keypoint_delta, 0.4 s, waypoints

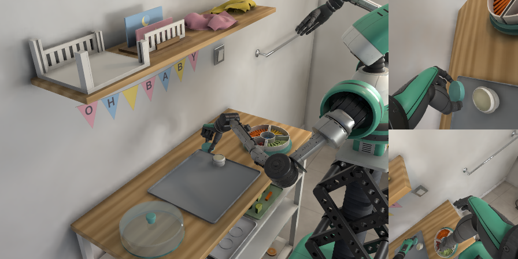R 477 513 1746, -70 60 -39, -16 41 90, 96, tips 15 -12 123, 21 106 124, 4 106 125, -13 107 122, -28 104 102. L 28 929 1429, -40 91 -6, 18 1 -98, 32, tips 15 -14 125, 15 -80 125, 6 -44 63, -10 -41 57, -21 -40 52. Base. Camera 1007, -2 51 86, 100 4 0

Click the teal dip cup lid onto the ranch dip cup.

R500500499501499500501499500t500500500 L545508461495500524508500496t503468492i504533491m500499500r499499500l500499499 B500500500
